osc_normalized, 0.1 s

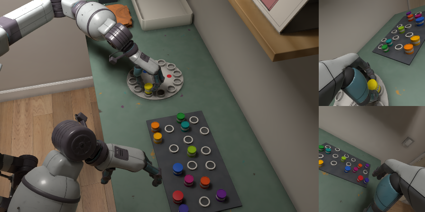R 681 -306 227, 0 0 -100, 100 0 0, 119, tips 21 -14 152, 30 130 154, 6 130 155. L 749 234 63, 0 0 -100, -97 26 0, 28, tips 22 -34 153, 34 -82 154, 9 -82 154. Base. Camera 732 -805 1088, 4 67 -74, 100 -6 0

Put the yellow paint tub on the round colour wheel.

[0.000, 0.000, 0.000, 0.000, 0.000, 0.000, -1.00, 0.000, 0.000, 0.000, 0.000, 0.000, 0.000, 0.000, 0.000, 0.000, -0.007, -0.006, -0.014, 0.000, 0.000, 0.000, 0.80, 0.000, 0.000, 0.000, 0.000, 0.000, 0.000, 0.000, 0.000, 0.000, 0.000, 0.000, 0.000]
